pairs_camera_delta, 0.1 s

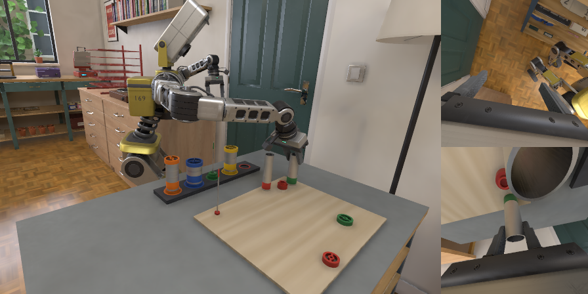R 264 42 889, 37 70 60, -65 -27 71, 35. L -27 -301 1490, 9 97 21, -65 22 -72, 110. Base. Camera 427, 4 -95 -32

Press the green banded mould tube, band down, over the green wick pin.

R: position x=-1 y=-14 z=-4 rotation rx=+0.0 ry=-0.2 rz=-0.1 grip=-10 | base forward=+0 left=+0 turn_left=+0.0
